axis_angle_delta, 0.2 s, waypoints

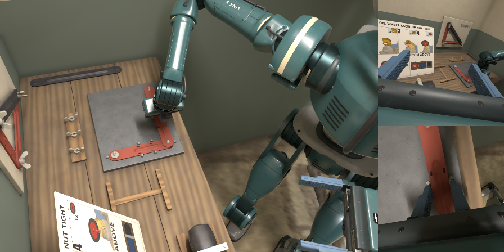R 227 -498 850, -23 -35 -91, -83 56 0, 34. L 400 -17 1139, 44 -89 -9, -90 -44 4, 110. Base. Camera 738 -83 1679, -52 -30 -80, -60 79 9

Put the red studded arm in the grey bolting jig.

right position: 0.1 0.0 -0.1; rotation: 0.36 -0.86 0.37 0.2; gripper: 0.0
base: 0.0 0.0 0.0
